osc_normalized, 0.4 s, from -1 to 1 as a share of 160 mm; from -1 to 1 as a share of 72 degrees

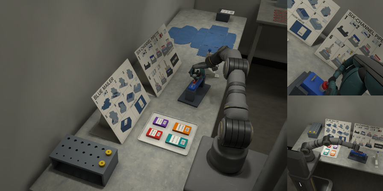R 316 -488 137, 9 15 -98, 99 -11 8, 2, tips 15 28 90, 15 48 92, 6 37 53. Base. Camera 104 736 991, 30 -72 -63, -92 -40 2

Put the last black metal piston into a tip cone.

[0.002, -0.003, -0.066, 0.000, 0.000, 0.000, 1.00, 0.000, 0.000, 0.000, 0.000, 0.000, 0.000, 0.000, 0.000, 0.000, 0.000, 0.000, 0.000]
